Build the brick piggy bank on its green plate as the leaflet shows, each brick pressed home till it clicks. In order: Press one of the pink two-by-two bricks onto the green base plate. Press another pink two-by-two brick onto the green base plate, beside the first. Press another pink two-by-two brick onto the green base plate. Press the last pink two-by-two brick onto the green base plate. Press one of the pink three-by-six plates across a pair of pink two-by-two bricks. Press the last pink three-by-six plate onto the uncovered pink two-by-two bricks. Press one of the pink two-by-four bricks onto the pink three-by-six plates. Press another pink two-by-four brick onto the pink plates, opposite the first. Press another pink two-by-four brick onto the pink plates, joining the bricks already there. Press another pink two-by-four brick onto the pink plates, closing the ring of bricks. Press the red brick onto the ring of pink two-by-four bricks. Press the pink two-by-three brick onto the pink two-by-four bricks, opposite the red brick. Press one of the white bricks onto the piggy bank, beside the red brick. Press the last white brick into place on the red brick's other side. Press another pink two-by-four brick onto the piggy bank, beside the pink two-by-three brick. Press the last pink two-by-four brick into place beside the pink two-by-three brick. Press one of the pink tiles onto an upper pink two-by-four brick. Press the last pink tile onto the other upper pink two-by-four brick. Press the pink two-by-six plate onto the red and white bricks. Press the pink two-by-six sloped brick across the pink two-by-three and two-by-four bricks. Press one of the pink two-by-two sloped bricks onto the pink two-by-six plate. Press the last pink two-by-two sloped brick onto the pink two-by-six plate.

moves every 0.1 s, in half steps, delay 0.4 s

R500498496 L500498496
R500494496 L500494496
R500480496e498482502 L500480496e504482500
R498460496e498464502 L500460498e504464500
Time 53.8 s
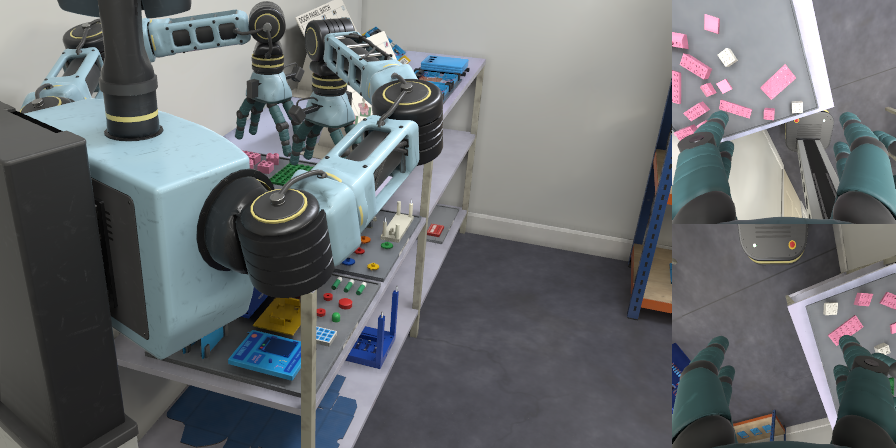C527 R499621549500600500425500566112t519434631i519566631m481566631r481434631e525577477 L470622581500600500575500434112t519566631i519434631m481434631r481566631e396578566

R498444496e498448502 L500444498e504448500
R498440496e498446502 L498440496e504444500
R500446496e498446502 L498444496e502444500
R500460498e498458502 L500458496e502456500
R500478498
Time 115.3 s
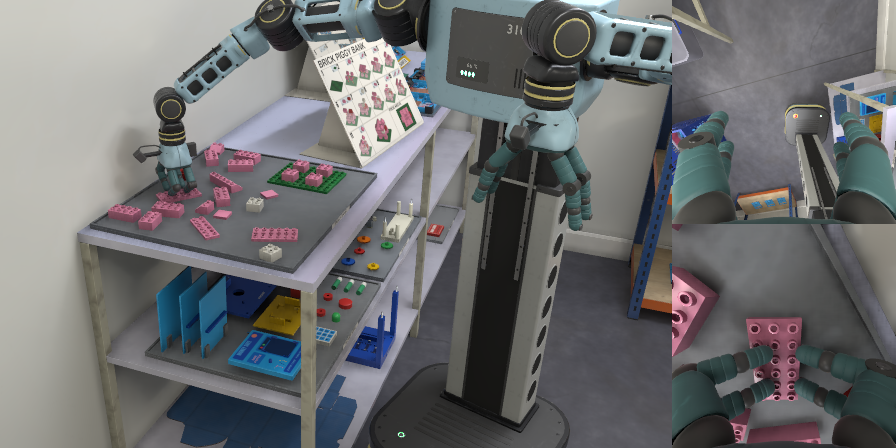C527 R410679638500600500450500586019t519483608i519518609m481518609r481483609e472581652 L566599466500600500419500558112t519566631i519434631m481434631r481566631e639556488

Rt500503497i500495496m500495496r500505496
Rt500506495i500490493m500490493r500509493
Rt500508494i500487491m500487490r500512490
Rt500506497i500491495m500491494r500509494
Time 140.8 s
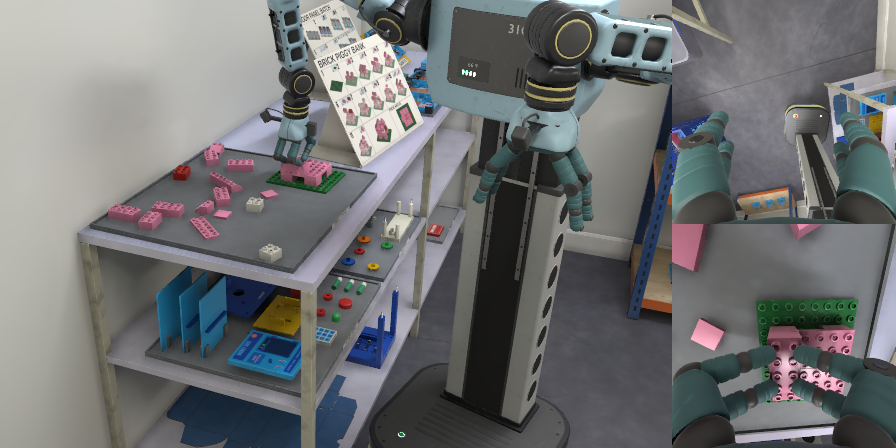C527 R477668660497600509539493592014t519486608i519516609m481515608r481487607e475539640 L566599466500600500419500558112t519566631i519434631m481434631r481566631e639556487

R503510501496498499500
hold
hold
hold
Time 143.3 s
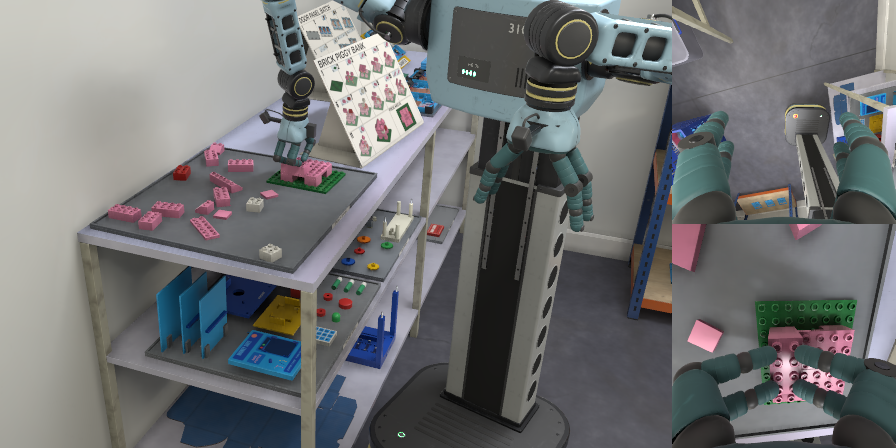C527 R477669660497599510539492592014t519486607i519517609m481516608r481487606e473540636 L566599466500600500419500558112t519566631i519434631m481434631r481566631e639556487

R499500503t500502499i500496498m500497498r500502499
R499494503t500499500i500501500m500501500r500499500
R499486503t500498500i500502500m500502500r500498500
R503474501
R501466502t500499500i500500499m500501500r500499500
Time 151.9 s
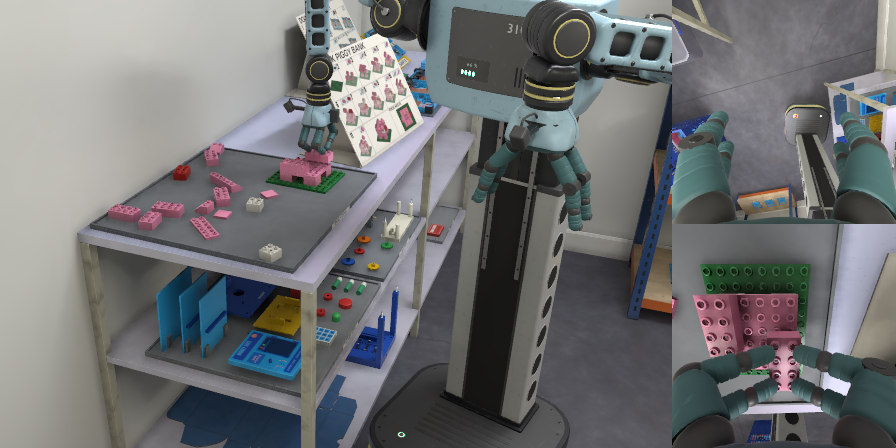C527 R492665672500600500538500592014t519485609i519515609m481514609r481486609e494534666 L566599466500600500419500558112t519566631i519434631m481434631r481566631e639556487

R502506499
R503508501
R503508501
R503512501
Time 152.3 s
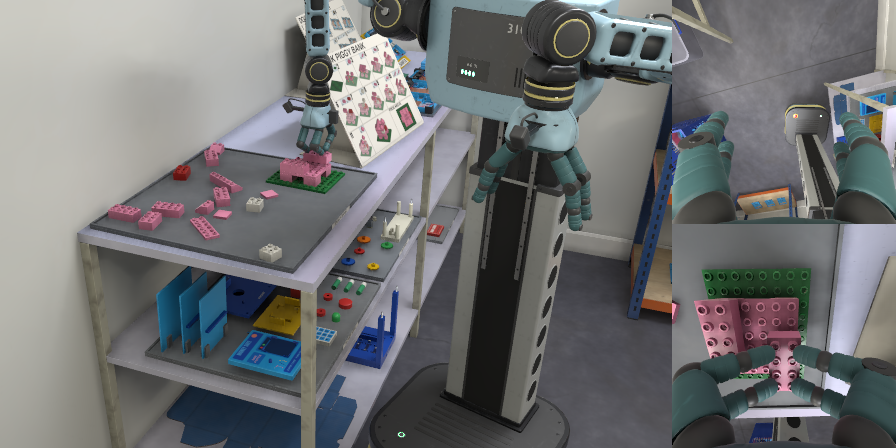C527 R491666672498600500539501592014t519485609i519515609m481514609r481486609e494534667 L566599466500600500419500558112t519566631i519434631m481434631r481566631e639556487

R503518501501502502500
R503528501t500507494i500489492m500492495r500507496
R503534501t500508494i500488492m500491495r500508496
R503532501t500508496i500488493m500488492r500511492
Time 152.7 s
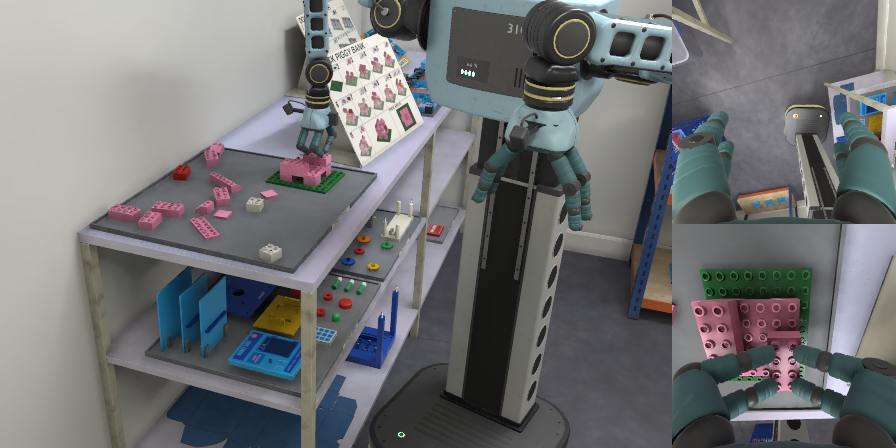C527 R491667672498600500539501592014t519485608i519516609m481514609r481486609e493536667 L566599466500600500419500558112t519566631i519434631m481434631r481566631e639556487

Rr500511493
hold
hold
R503512501t500506498i500491496m500491496r500508496
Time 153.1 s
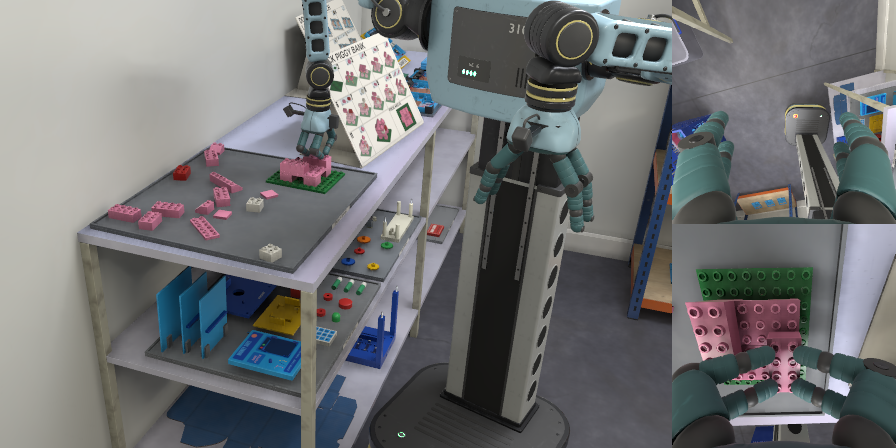C527 R491668672497600501539501592015t519485607i519516607m481515608r481486608e491538666 L566599465500600500419500558112t519566631i519434631m481434631r481566631e639556487

R502502499t500502500i500497499m500497499r500503499
R502494499t500499500i500501500m500501500r500499500
R502488499
R503476501
R502466499501498502500i500499500
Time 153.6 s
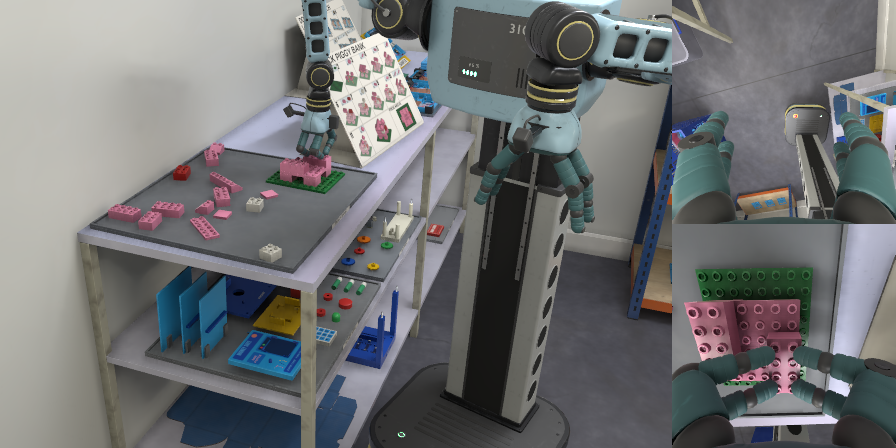C527 R491668672497600501539501592015t519485607i519516607m481515607r481486608e491538666 L566600465500600500419500558112t519566631i519434631m481434631r481566631e639556487

R496464495501490502500i500500501m500501500r500498500
R483468487500478500500t500499501m500502501r500497501
R463478473499454498500i500501501
R441486459499430498500t500498501i500501501r500498501
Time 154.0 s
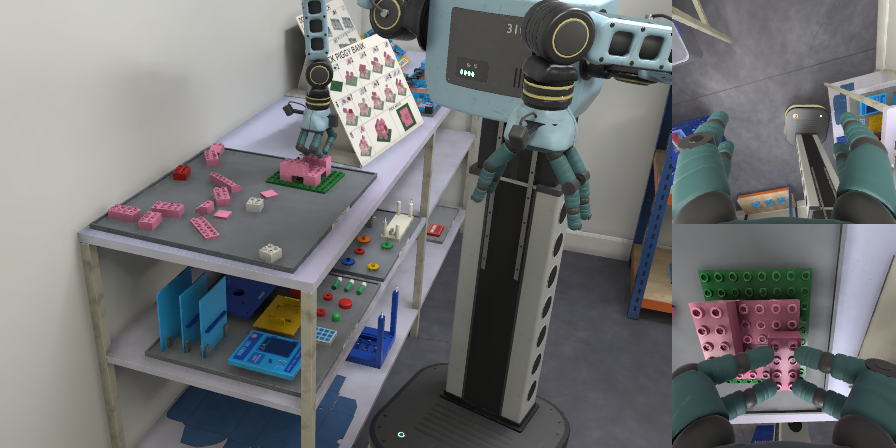C527 R491667672497600500540501592016t519484607i519516607m481515608r481486608e492536666 L566599466500600500419500558112t519566631i519434631m481434631r481566631e638556487

R424494446500408500500t500499501i500501501m500501501
R412498436498394501500t500499501i500501501
R405500430498386501500
R403500428498382501500
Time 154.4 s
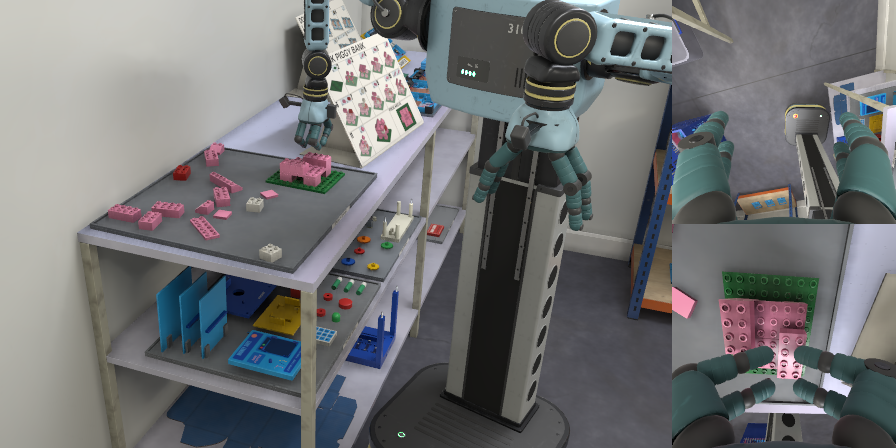C527 R487661669497600500523500597017t519483608i519516608m481517608r481483608e494530663 L566599466500600500419500558112t519566631i519434631m481434631r481566631e639556487

R403498430500382500500
R401498431500382500500
R401498431501382502500
R401498429499382503500
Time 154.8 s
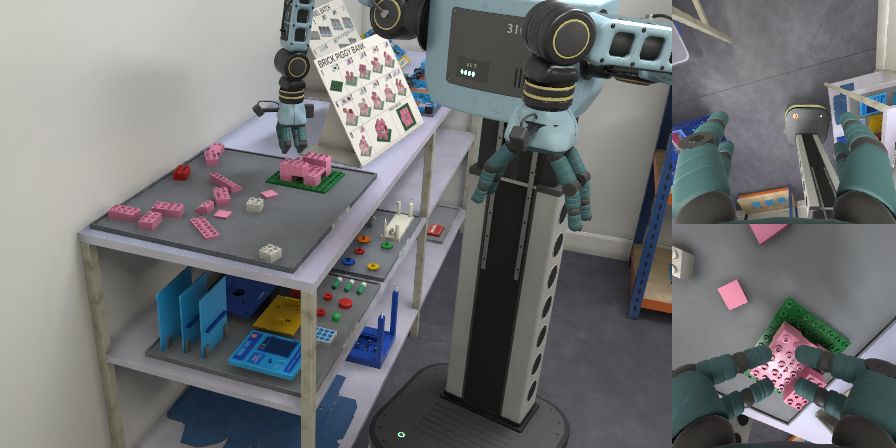C527 R474661659499600499470501595019t519482609i519517609m481517609r481482609e493531663 L566599466500600500419500558112t519566631i519434631m481434631r481566631e639556487

R403498428499382503500
R404498428501382502500
R405498430501382502500
R403500430501382502500
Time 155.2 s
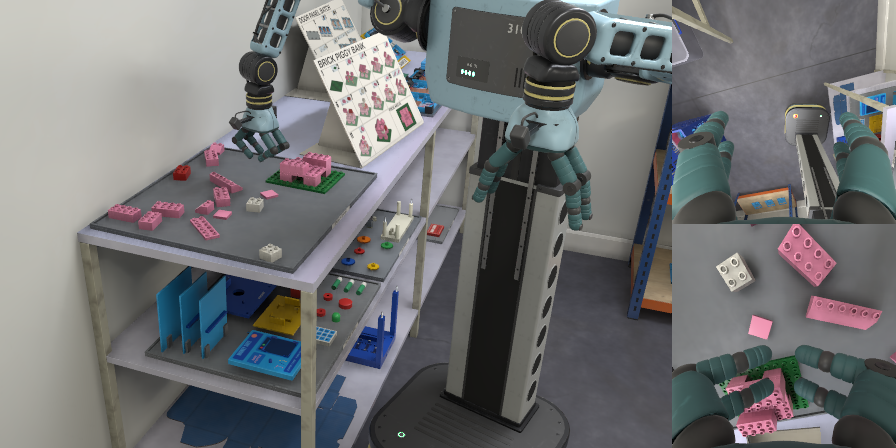C527 R456661647500600498415501553019t519482609i519517609m481518609r481482609e491540668 L566599466500600500419500558112t519566631i519434631m481434631r481566631e639556487

R403504430499382503500
R403510428499382503500
R405518430499384504500
R411526434499390504500
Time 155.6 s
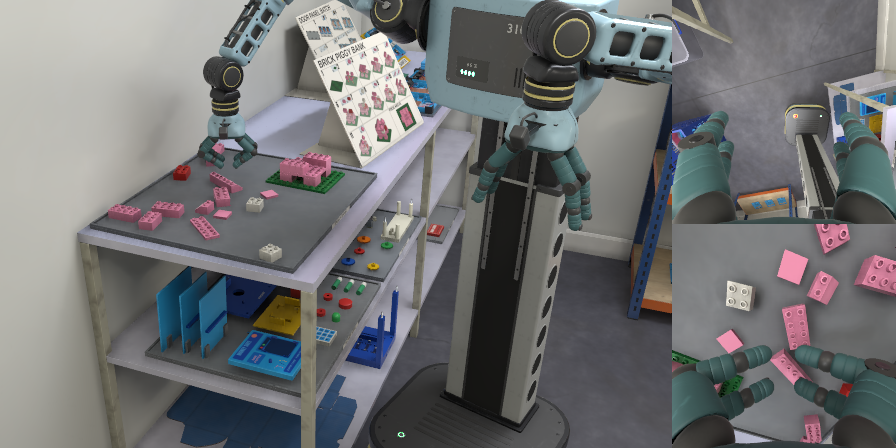C527 R439661635501600499401501485019t519482609i519517609m481518609r481482609e484552667 L566599466500600500419500558112t519566631i519434631m481434631r481566631e639556487

R425532444501406504500
R442532455501426504500
R465532472501452504500
R482530485501472504500
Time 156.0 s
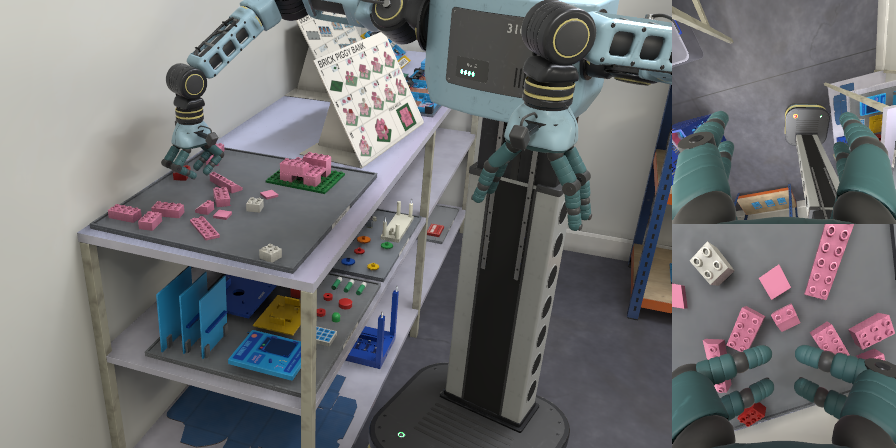C527 R422662623502600499434500424019t519482609i519517609m481518609r481482609e476569661 L566599466500600500419500558112t519566631i519434631m481434631r481566631e639556487

R494524496
R500516500
R503508501
hold
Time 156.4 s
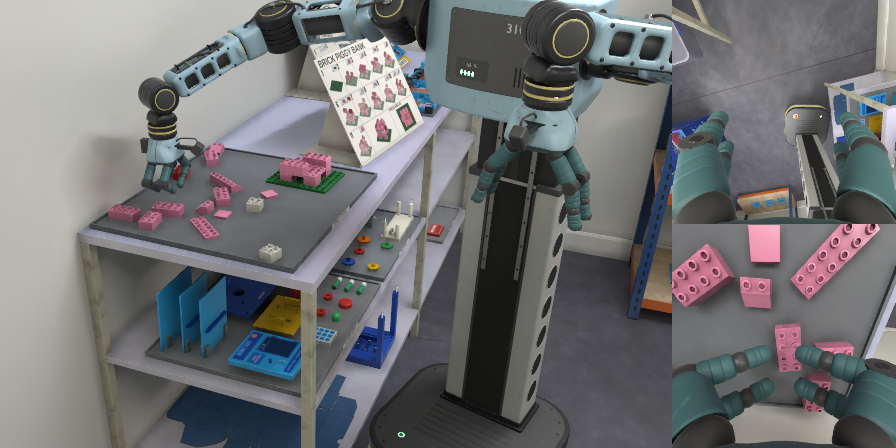C527 R410668614502600500479500402019t519482609i519517609m481518609r481482609e471585648 L566599466500600500419500558112t519566631i519434631m481434631r481566631e639556488

hold
hold
hold
hold
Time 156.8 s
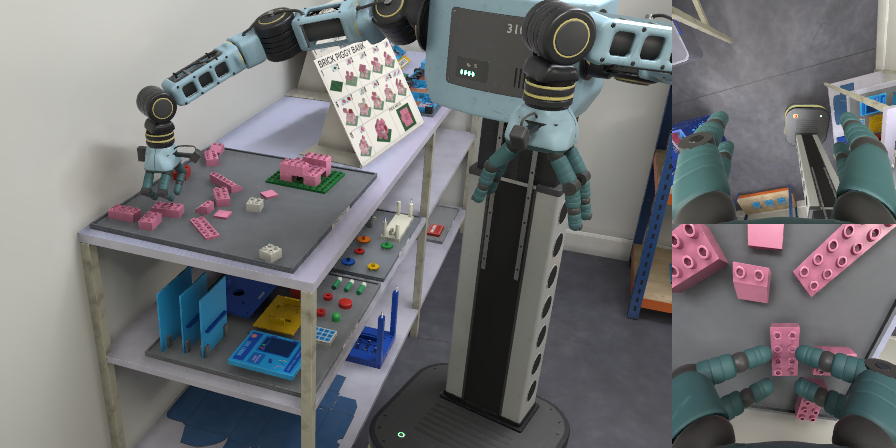C527 R410671614501600500482500402019t519482609i519517609m481518609r481482609e471586647 L566599466500600500419500558112t519566631i519434631m481434631r481566631e639556488

hold
R502508499499500503500
R504518499
R504526499499502503500
R504522501
R503514501
hold
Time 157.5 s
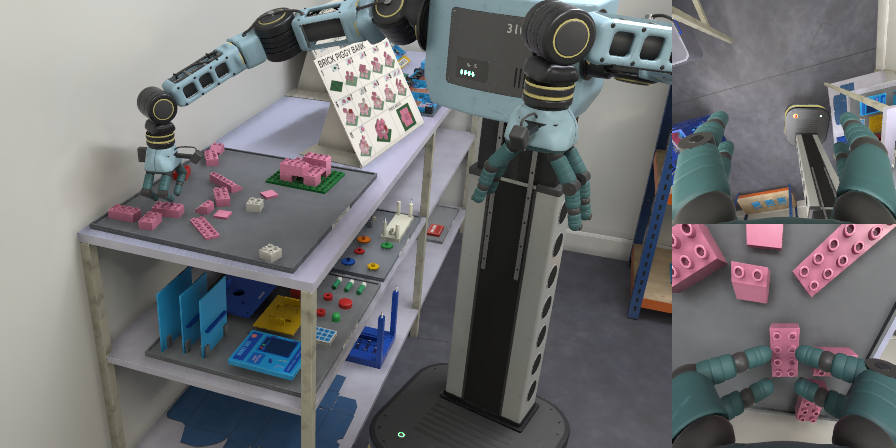C527 R410672613500600500482500402019t519482609i519517609m481518609r481482609e471587647 L566599466500600500419500558112t519566631i519434631m481434631r481566631e639556488

hold
hold
hold
hold
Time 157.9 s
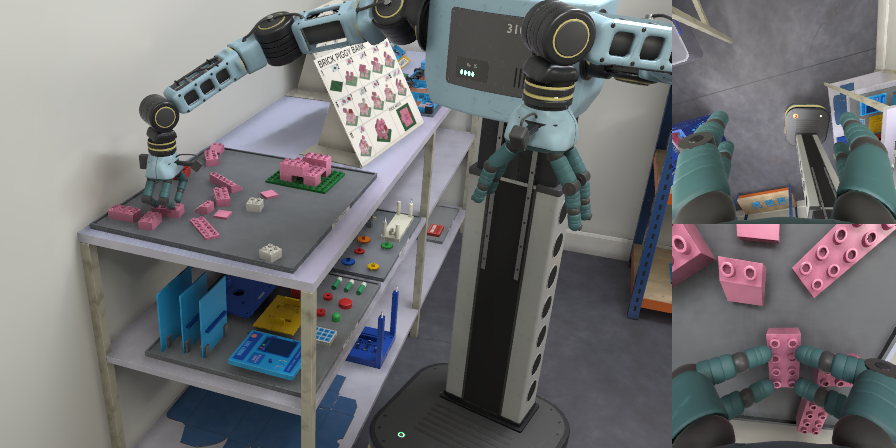C527 R410676613499600500481499402019t519482609i519517609m481518609r481482609e472588646 L566599466500600500419500558112t519566631i519434631m481434631r481566631e639556487

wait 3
R504496501500498500500t500505500i500495500m500495500r500504500
R504496501499498498500
Rt500505500m500495500r500505500
Rt500501500i500499500m500499500r500501500
Rt500503497i500495496m500495496r500505497
Rt500506495i500490493m500490493r500509494
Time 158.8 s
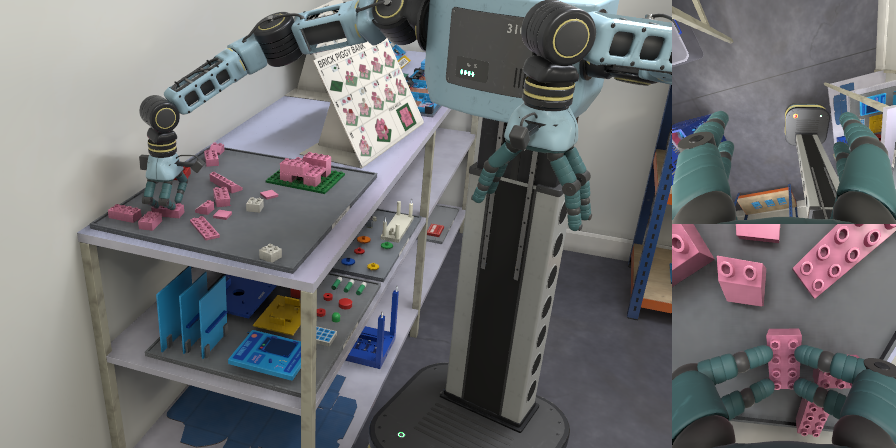C527 R410676613499600500482499402015t519484609i519516609m481516609r481484609e472588646 L566599466500600500419500558112t519566631i519434631m481434631r481566631e639556488

Rt500508493i500487490m500487490r500512491
R505496502500502500500t500508494m500488491
R514480510500508500500
R524456521500518500500
R549430544500536500500
R574414565500554500500
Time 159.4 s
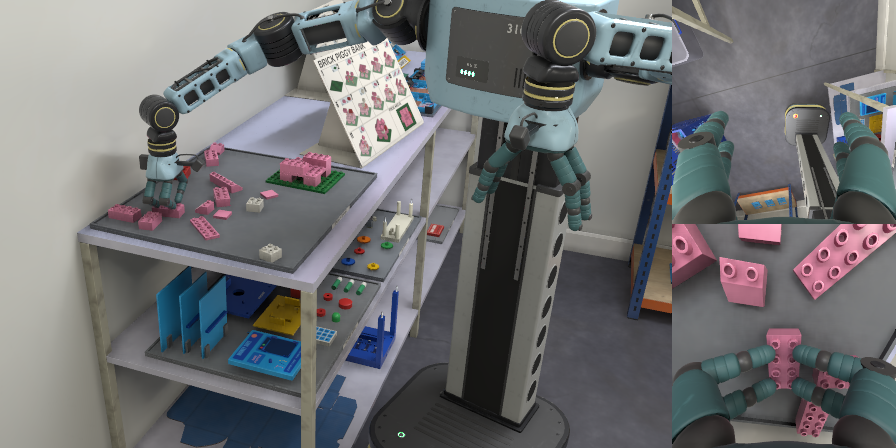C527 R410676613500600499482499402014t519485609i519515609m481515609r481485609e472588646 L566599466500600500419500558112t519566631i519434631m481434631r481566631e639556487

R600420586500570500500
R618434598499582498500e556348567
R627460606499590496500e562366550
R628480610498594494500
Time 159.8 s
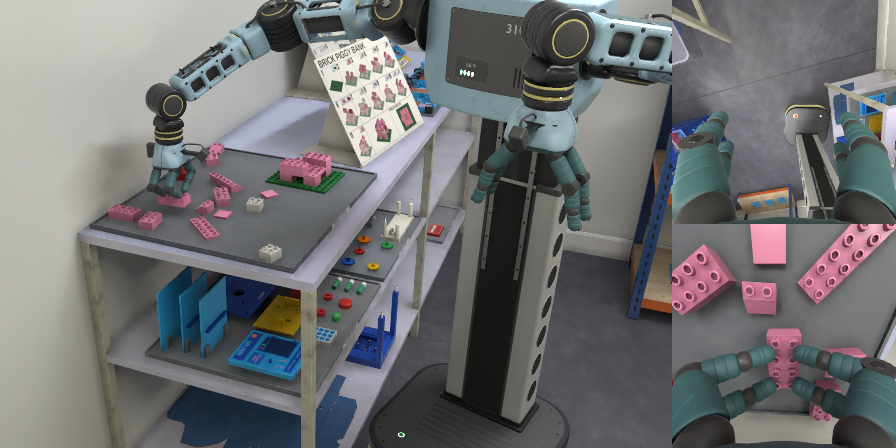C527 R415669618499600499469499405014t519485609i519515609m481515609r481485609e473581653 L566599466500600500419500558112t519566631i519434631m481434631r481566631e639556488

R628494610498594494500
R626498610499594496500
R628498610501594497500
R627498608501594497500t500506496i500489492
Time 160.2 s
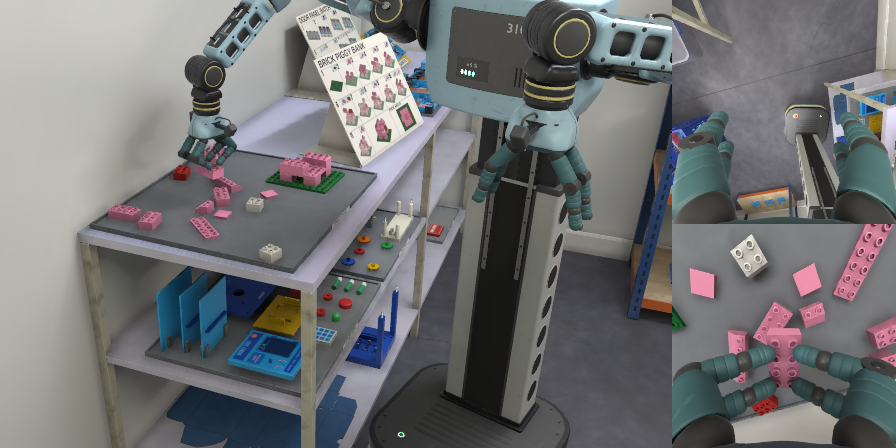C527 R434659634498600500429498430014t519485609i519515609m481515609r481485609e481556665 L566599466500600500419500558112t519566631i519434631m481434631r481566631e639556488

R624498605499592498500
R618498600499586498500
R600498586499574498500
R579500568501558497500
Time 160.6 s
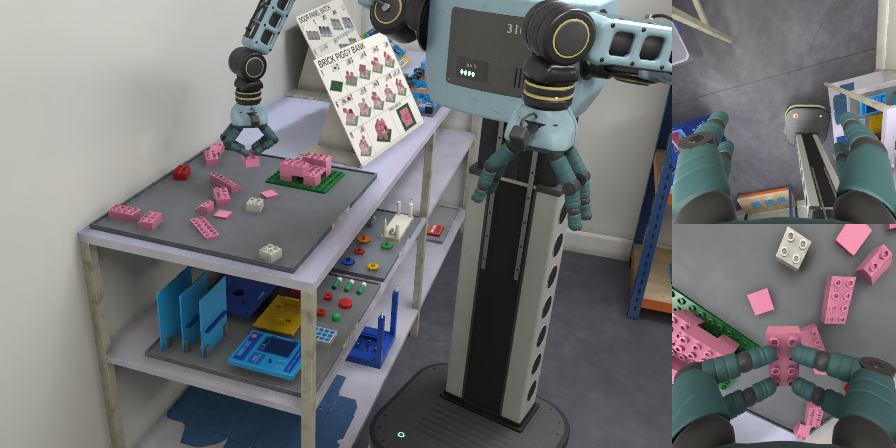C527 R455658653499600500403499478011t519486608i519514609m481515609r481485609e492540668 L566599466500600500419500558112t519566631i519434631m481434631r481566631e639556487

R551504543501536497500
R528508524501520497500
R512510511
R506510504500502500500
